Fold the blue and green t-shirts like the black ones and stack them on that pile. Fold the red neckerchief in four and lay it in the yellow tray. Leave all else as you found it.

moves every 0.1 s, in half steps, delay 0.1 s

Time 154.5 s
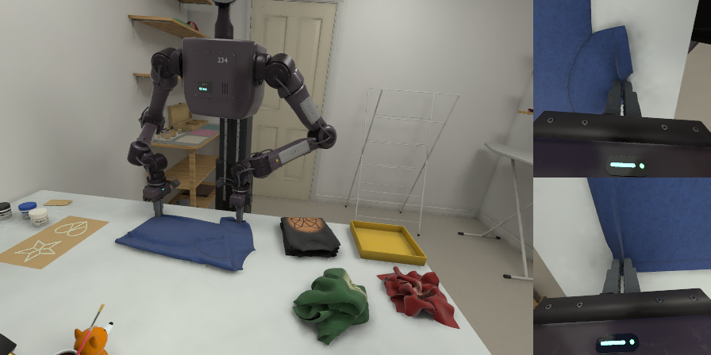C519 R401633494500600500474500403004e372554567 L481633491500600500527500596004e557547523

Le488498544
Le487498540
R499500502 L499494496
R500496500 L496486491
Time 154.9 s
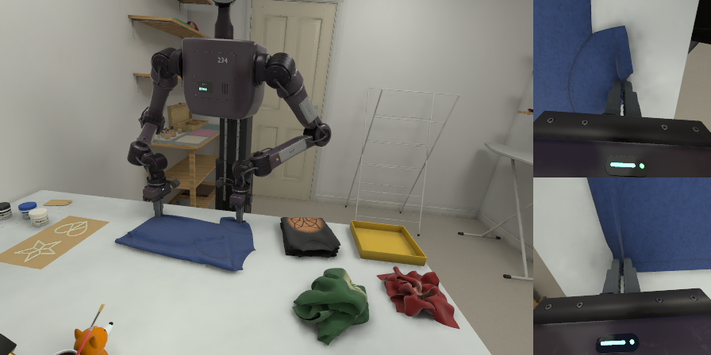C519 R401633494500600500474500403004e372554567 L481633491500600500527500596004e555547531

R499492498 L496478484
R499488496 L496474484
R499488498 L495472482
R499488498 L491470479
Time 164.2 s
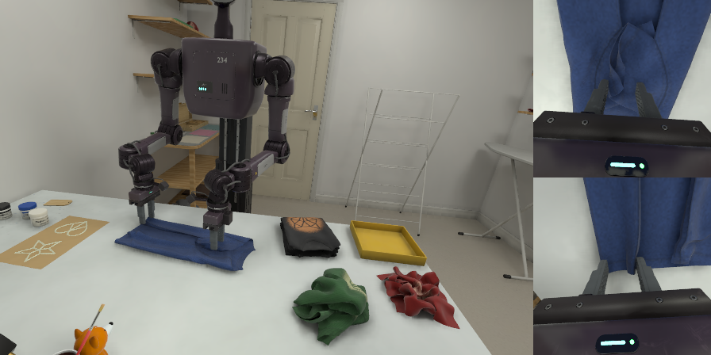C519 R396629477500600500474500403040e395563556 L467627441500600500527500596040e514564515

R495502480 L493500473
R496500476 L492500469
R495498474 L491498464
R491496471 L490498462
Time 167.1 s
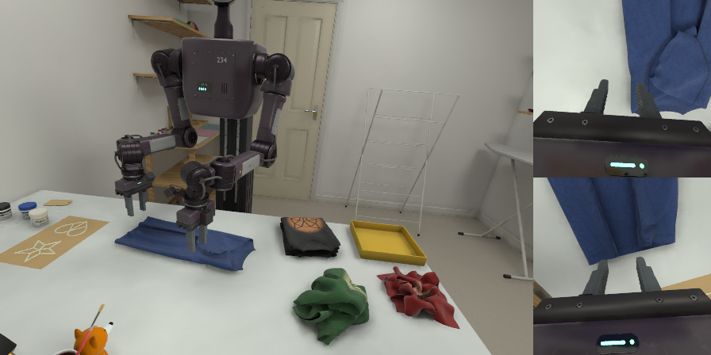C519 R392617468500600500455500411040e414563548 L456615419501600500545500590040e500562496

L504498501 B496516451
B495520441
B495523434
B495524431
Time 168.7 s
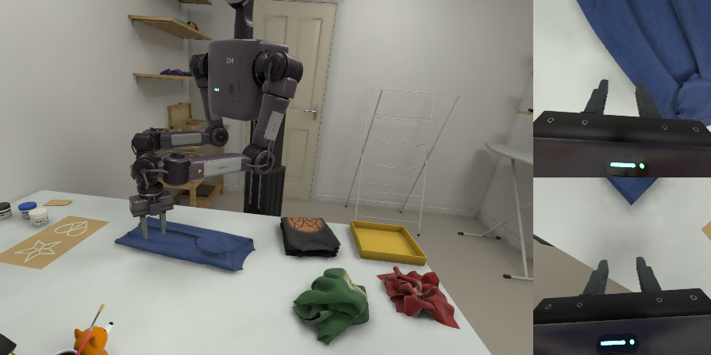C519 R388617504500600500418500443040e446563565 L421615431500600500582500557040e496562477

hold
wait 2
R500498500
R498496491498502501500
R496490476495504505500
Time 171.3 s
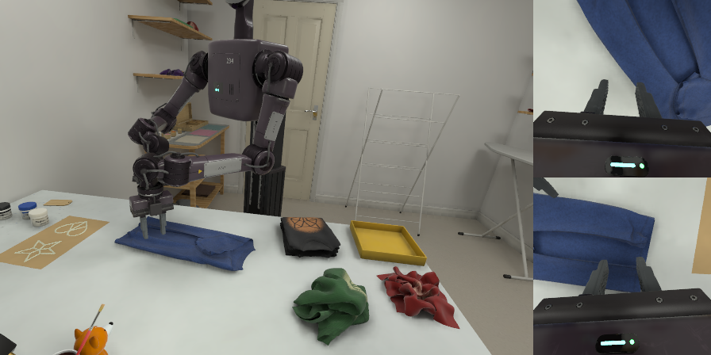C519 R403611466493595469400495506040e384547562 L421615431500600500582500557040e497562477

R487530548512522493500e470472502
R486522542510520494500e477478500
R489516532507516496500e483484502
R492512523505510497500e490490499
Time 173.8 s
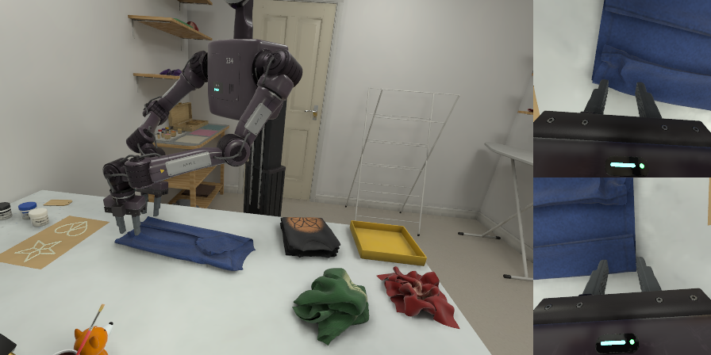C519 R398624478495598480404500526040e379542564 L394624446502600507599499484040e474551465

R502502501 L480504511501518502500
R502500501 L492502506
hold
hold
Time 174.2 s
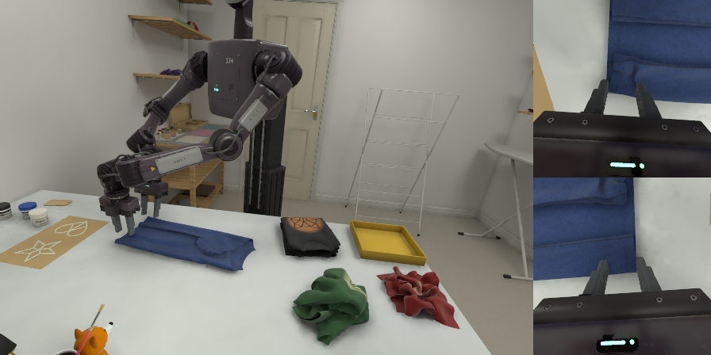C519 R398625478495598480404500527040e379542564 L390625448502600508596500473040e471548464

L504498501500500500500
hold
R502500501
R502506501 L502504501
R504512501 L504512501
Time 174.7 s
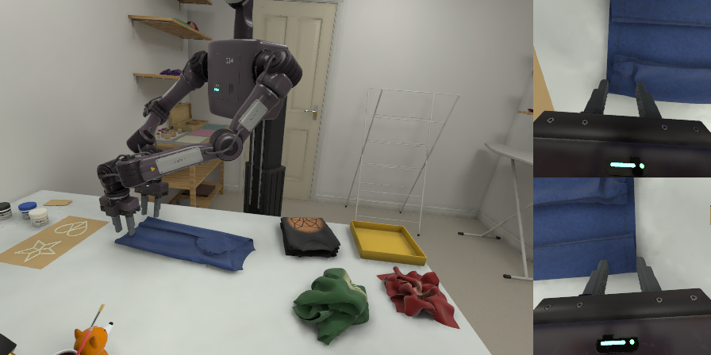C519 R399626478495598480404500527040e380542564 L390625448502600508596500474040e471548464

R504514499 L504516499
R504518499 L504516499
R504520501 L504518499
R506518500 L506520500
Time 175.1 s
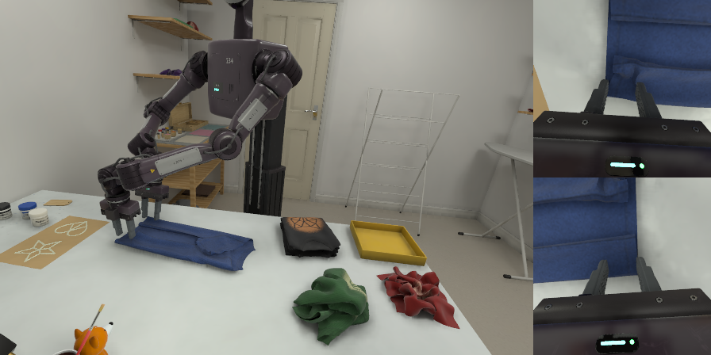C519 R399630478495598480404500526040e381543564 L390629448503600508596500474040e470547463

R504514499 L506516500
R504512499 L504510501
L504504501
hold
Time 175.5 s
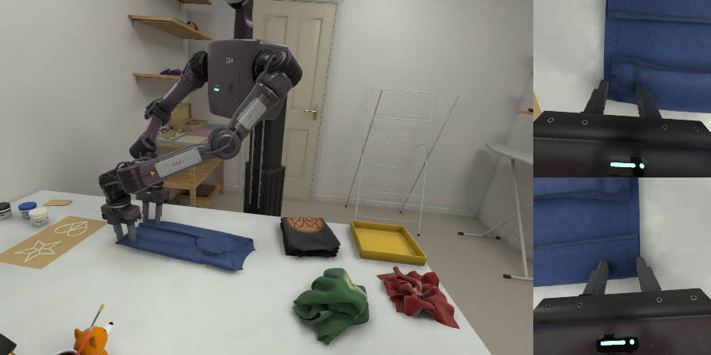C519 R400632478494598480404500527041e381544563 L391632448502600508596500474040e469547463

hold
R504504501500500500494 L506502500500500500495
R506502500500500500490 L508502500500500500490
R508502500 L509502498
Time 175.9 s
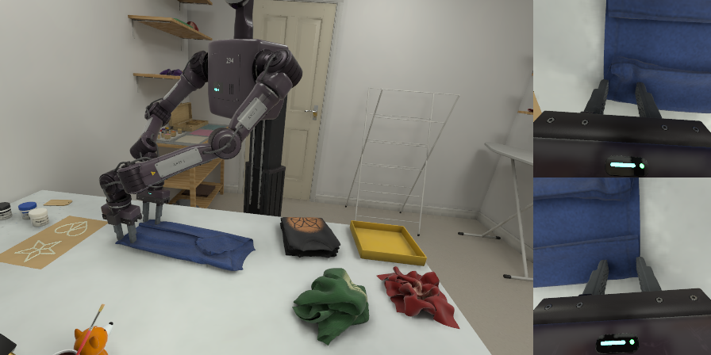C519 R400632478494598480404500527040e381544563 L391633448502600508596500474040e470547463

R508504500500500500490 L511502499501500498490
R508504500 L513502499
R508502500500500500496 L510502501500500500490
R508502500 L510502501
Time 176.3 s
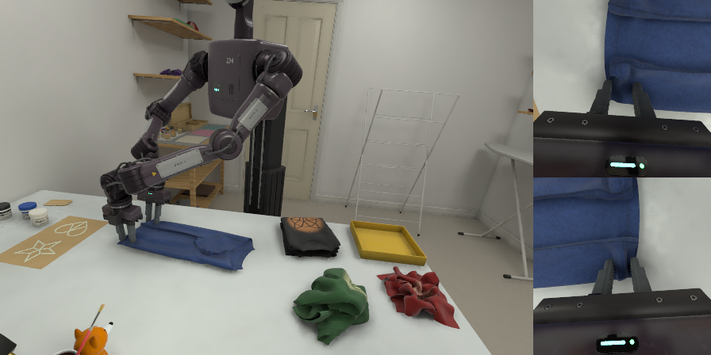C519 R401632478494598480404500527020e382544563 L392632447502600508596500473030e470548463

R508504500501500498494 L510502501500500500490
R508504500 L511502499
R508502500500500500495 L511502499502500499490
R508502500 L511502499
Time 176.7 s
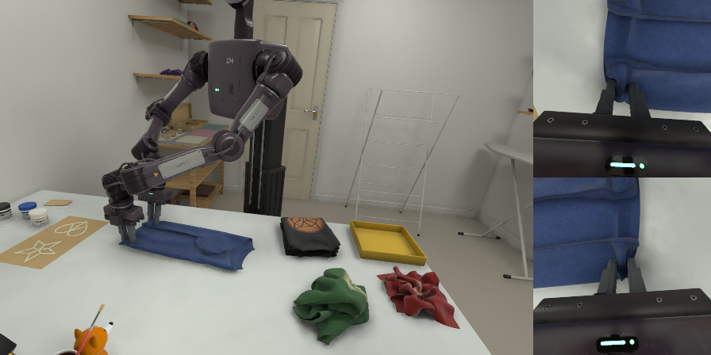C519 R402632477495598480404500527010e382544563 L393633447502600508596500473020e472549463

R508504500502500501497 L510502501500500500490
R510502501 L510502501
R510502503 L510502501500500500495
R508504500 L510502501501500498495
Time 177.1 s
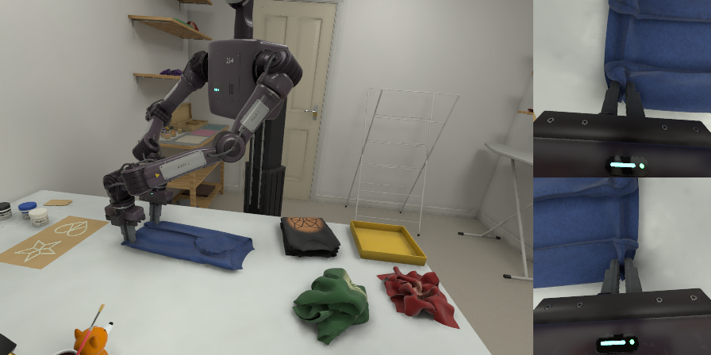C519 R403632477494598480404500527008e382545562 L394633447502600508596500473010e473549463

R508502500 L511502499501500498495
hold
hold
hold
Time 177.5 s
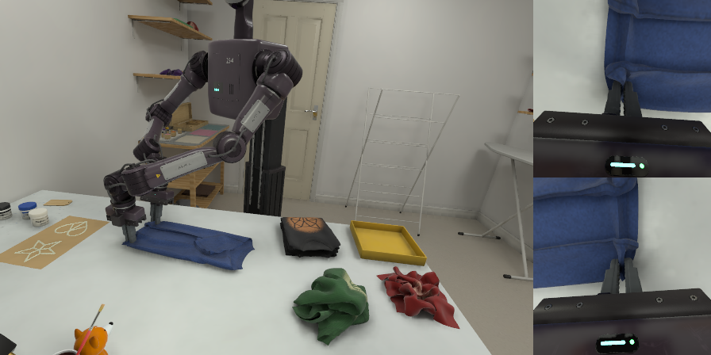C519 R404632477494598480404500527008e383545562 L395633447503600508596500473004e473550463

hold
hold
L504502501500500500490
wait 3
Le490486485
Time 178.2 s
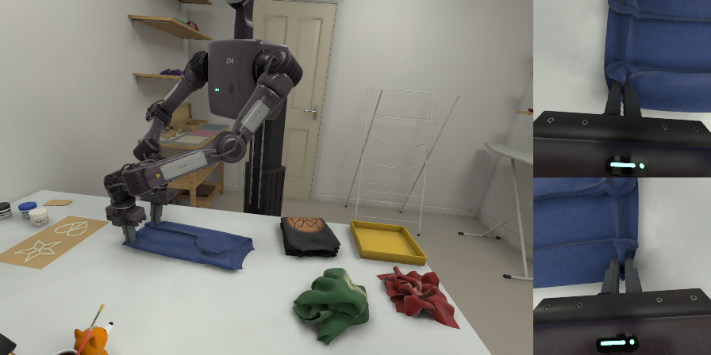C519 R404632477494598480404500527008e383545562 L395633447502600508596500473004e473550463

Le483478472
Le481474470
Le478470473
Le478468475
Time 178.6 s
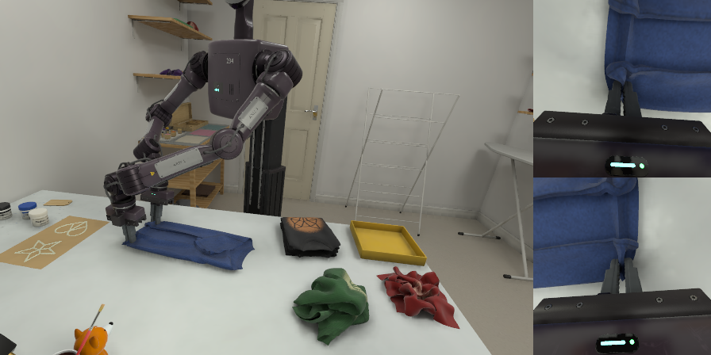C519 R404632477494598480404500527008e383545562 L395633447502600508596500473004e471547458

Le477468477
Le476468481
Le475468487
Le476468489
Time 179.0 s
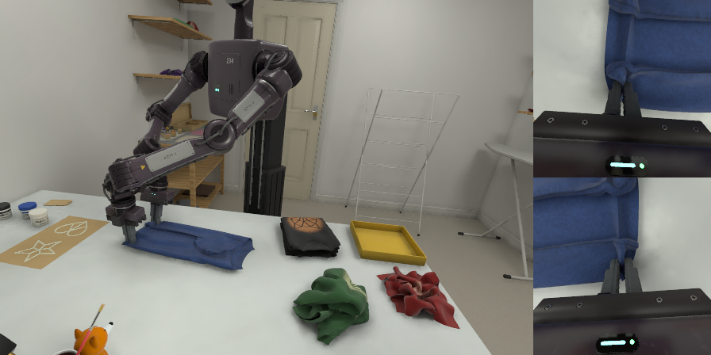C519 R404632477494598480404500527008e383545562 L395633447502600508596500473004e467541454

Le474470495
Le476472498
Le477474500
Le479474502
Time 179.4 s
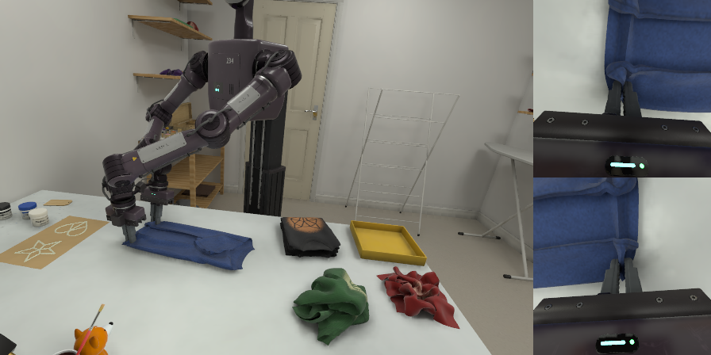C519 R404632477494598480404500527008e383545562 L395633447502600508596500473004e463535452

Le478474506
Le479478507
Le483482508
R506500502 L506498500e494488500
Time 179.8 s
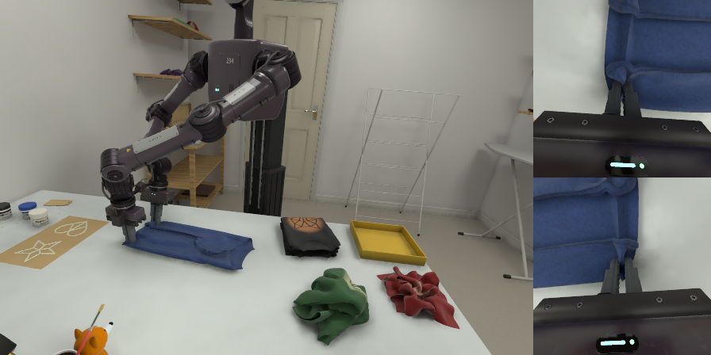C519 R404632477494598480404500527008e383545562 L395633447502600508596500473004e459530451

R511492499499500498500 L513492499501498502500e516496473
R517484498 L519484497500498506500e539502448
R521476498499500498500 L524476496500500506500e545504448
R524474494499498498500 L526474497500500506500
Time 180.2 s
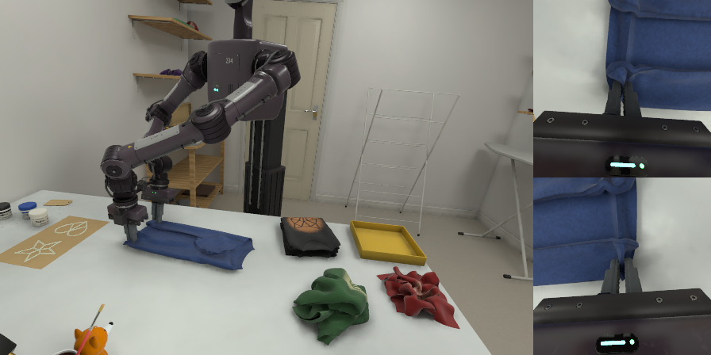C519 R407629476496598479404502527008e383545562 L398630446499600508596503474004e466530442

R524472494497498497500 L526472497500500506500
R524470494497500497500e498496491 L526470497502500507500
R526470495499500498500 L526470495502500507500
R529468493497500497500 L529470493502500509500
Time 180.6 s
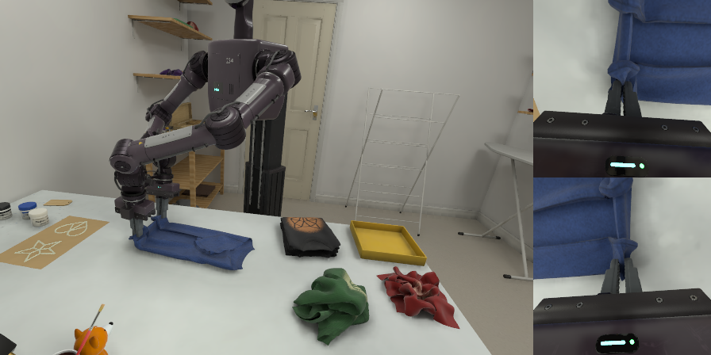C519 R411624475498597477404504526008e383545561 L402624445495599509596507474004e474530434

R531468494497500495500 L531468494500500508500
R533466492 L533466492500498508500
R536466491497500497500 L533466492502498509500
R536464491497500495500 L536466491502500509500
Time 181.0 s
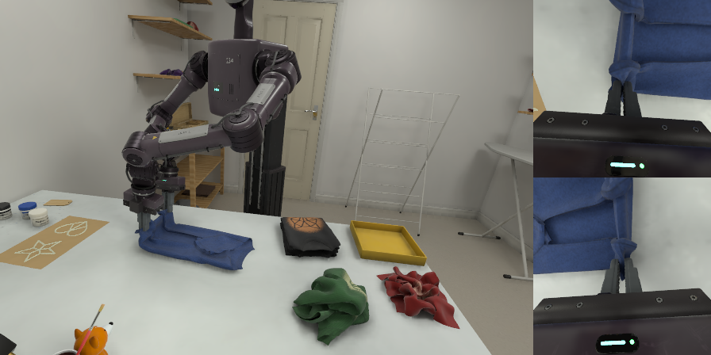C519 R418616473501597475404507526008e384546559 L409617443488599509596514474004e486529427

R538462492497498495500 L538462492500500508500
R540458490 L538460492500500506500
R542454491499500496500e502496461 L542458491501500504500
R542454489497500495500e488480451 L542454491501500504500
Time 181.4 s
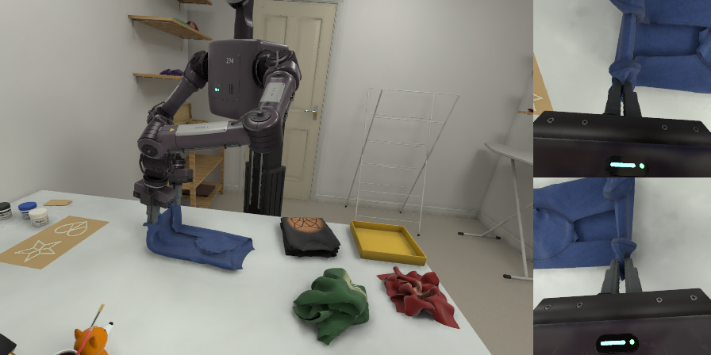C519 R427606471504596473404511525008e386547553 L418607440482598509595520474004e502526420

R545456487497500495500e481470447 L542454489498500506500
R544458489499500496500e484466444 L544458489498500506500
R546464490499498496500e489470447 L546462490501500504500
R546474490499498496500e496476453 L546470492501500504500
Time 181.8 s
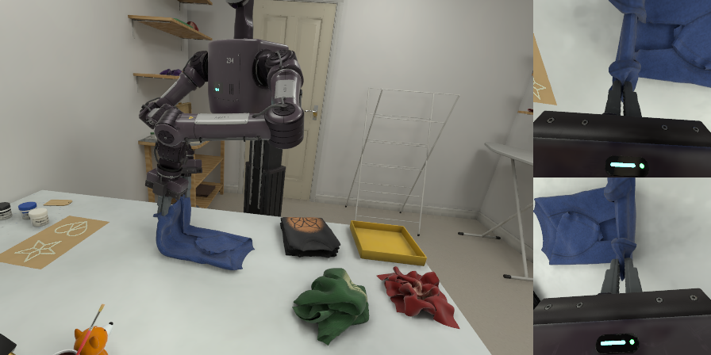C519 R437598468508596472404515524008e383541541 L428598438478597509594523474004e515521417

R546484490499500496500e501480459 L546480490
R546494490498500493500e503482466 L546490490499500502500
R546510490e506488471 L546506490
R546522490500498494500e515502477 L546520490501500498500
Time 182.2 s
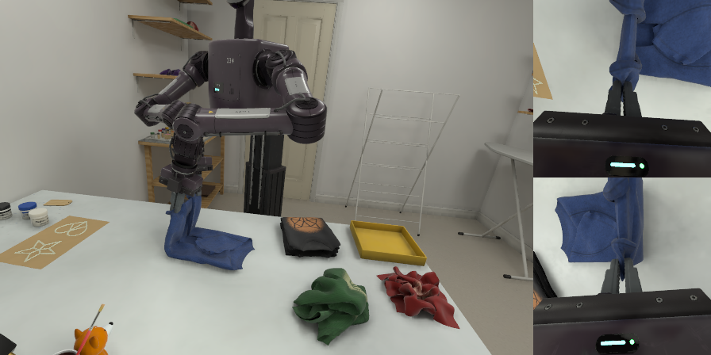C519 R446596465511595471405518524008e383537535 L437596435476597508593525474004e524518416

R546530490500498494500 L546528490501500496500
R546536492500500494500 L546534490499500496500
R544538491499500496500 L546538490499500496500
R542536491499498496500e529522500 L544538491
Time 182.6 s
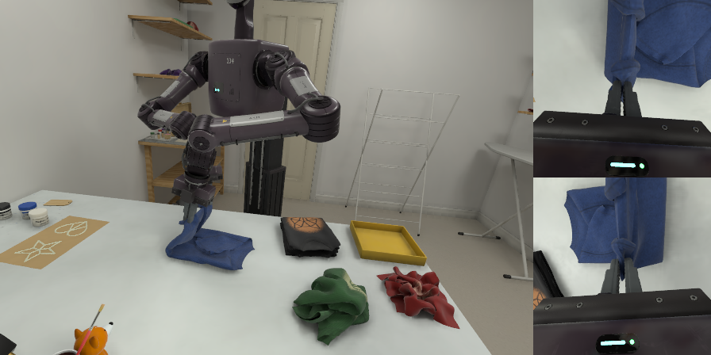C519 R458605462515595471405522523008e390541530 L449604432480598509594522474004e534517418

R539532492499498496500 L540534490501500498500e524504511
R537530494499500496500 L539532492499500496500
R535528493500500494500 L538530492499500496500
R533528494 L535528493499500496500
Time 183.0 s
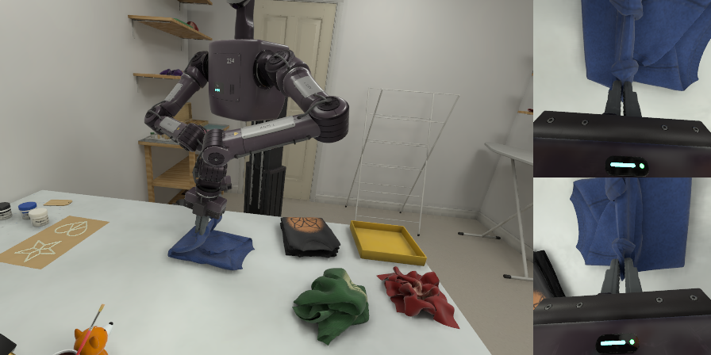C519 R466612459519594472406526523007e396545529 L458612429483598509595519474004e539517420

R533528494499500496500 L531528494499500496500
R528526495499500496500 L531528494
R526524497499498496500 L529526493501500498500
R526524497501498496500 L526524495501500496500
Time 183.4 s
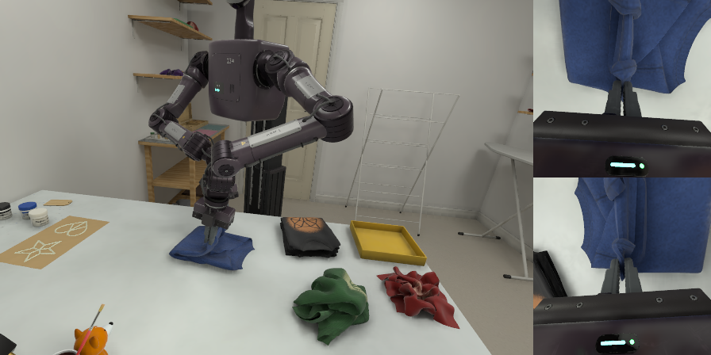C519 R473618458522593472407528522007e400547528 L465618427485598509595517474004e542517421

R524522496501500496500 L524522496499500496500
R520520495 L521520498
R518518496499500498500 L519520497499500498500
R517514498 L517516498
